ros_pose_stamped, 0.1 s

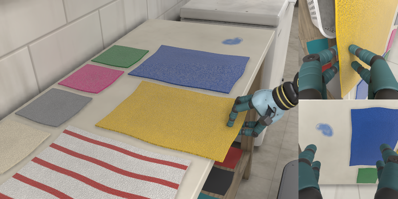R 506 16 280, 0 0 -100, 0 100 0, 112, tips 19 -66 131, 19 66 131, -19 66 131, -19 -66 131. L 342 471 14, 74 -1 -68, 67 -1 74, 9, tips 19 8 131, 19 -18 131, -19 -18 131, -19 14 132. Camera 192 1217 536, 41 -75 -51, -89 -44 -6
right_pose: {position: {x: 0.5065, y: 0.0162, z: 0.2797}, orientation: {x: 0.000, y: -1.000, z: 0.001, w: 0.001}}
right_gripper: {position: 0.1117}
right_thumb: {thumb_x: 0.0186, thumb_y: -0.0658, thumb_z: 0.1312}
right_index: {index_x: 0.0186, index_y: 0.0657, index_z: 0.1312}
right_middle: {middle_x: -0.0186, middle_y: 0.0657, middle_z: 0.1312}
right_ring: {ring_x: -0.0186, ring_y: -0.0657, ring_z: 0.1312}
left_pose: {position: {x: 0.3420, y: 0.4706, z: 0.0136}, orientation: {x: 0.653, y: 0.641, z: 0.283, w: 0.287}}
left_gripper: {position: 0.0093}
left_thumb: {thumb_x: 0.0186, thumb_y: 0.0078, thumb_z: 0.1315}
left_index: {index_x: 0.0186, index_y: -0.0177, index_z: 0.1314}
left_middle: {middle_x: -0.0186, middle_y: -0.0179, middle_z: 0.1314}
left_ring: {ring_x: -0.0186, ring_y: 0.0139, ring_z: 0.1315}

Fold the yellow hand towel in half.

right_pose: {position: {x: 0.5065, y: 0.0161, z: 0.2797}, orientation: {x: 0.000, y: -1.000, z: 0.001, w: 0.000}}
left_pose: {position: {x: 0.3402, y: 0.4709, z: 0.0167}, orientation: {x: 0.653, y: 0.641, z: 0.284, w: 0.287}}
left_gripper: {position: 0.0000}
left_thumb: {thumb_x: 0.0186, thumb_y: 0.0018, thumb_z: 0.1314}
left_index: {index_x: 0.0186, index_y: -0.0117, index_z: 0.1314}
left_middle: {middle_x: -0.0186, middle_y: -0.0119, middle_z: 0.1314}
left_ring: {ring_x: -0.0186, ring_y: 0.0079, ring_z: 0.1315}
